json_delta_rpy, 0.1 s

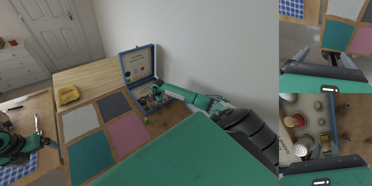R 515 -439 833, 0 0 -100, -100 0 0, 35. L 418 254 1076, 0 0 -100, 1 -100 0, 110. Base. Head -31 49. Camera 121 -41 1576, 56 -34 -75, -52 -85 0

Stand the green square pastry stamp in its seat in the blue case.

{"right": {"position": {"x": -0.3, "y": -0.7, "z": 8.6}}}
